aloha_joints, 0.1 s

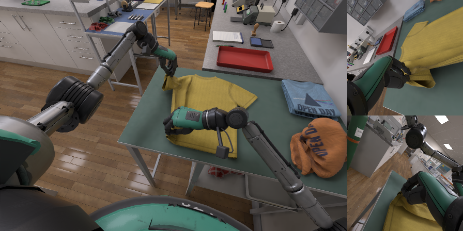R joints 22 23 -43 114 71 -61 -42, 332 97 959, 0 42 -91, 1 91 42, 0, tips 15 51 119, 21 56 125, 4 56 125, -12 51 121, -28 53 109. L joints 60 23 -30 53 70 -77 -55, 635 192 978, 2 -4 -100, -48 88 -5, 0, tips 18 -47 122, 28 -55 126, 4 -53 124, -12 -49 122, -28 -51 109. Torso joints 334. Base. Head 15 50. Camera 93 21 1384, 59 17 -79, 26 -97 -1
[1.039, 0.403, -0.521, 0.918, 1.220, -1.345, -0.955, 0.00, 0.018, -0.047, 0.122, 0.028, -0.055, 0.126, 0.004, -0.053, 0.124, -0.012, -0.049, 0.122, -0.028, -0.051, 0.109, 0.384, 0.406, -0.751, 1.988, 1.238, -1.058, -0.728, 0.00, 0.015, 0.051, 0.119, 0.021, 0.056, 0.125, 0.004, 0.056, 0.125, -0.012, 0.051, 0.121, -0.028, 0.053, 0.109, 0.334, 0.000, 0.000, 0.000, 0.263, 0.872]

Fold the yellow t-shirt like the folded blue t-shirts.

[1.025, 0.408, -0.512, 0.879, 1.227, -1.328, -1.006, 0.00, 0.019, -0.069, 0.110, 0.020, -0.038, 0.118, 0.005, -0.047, 0.121, -0.012, -0.049, 0.122, -0.028, -0.051, 0.109, 0.386, 0.393, -0.762, 1.977, 1.226, -1.051, -0.726, 0.00, 0.019, 0.065, 0.111, 0.020, 0.042, 0.119, 0.004, 0.049, 0.121, -0.012, 0.052, 0.121, -0.028, 0.053, 0.109, 0.334, 0.000, 0.000, 0.000, 0.263, 0.872]
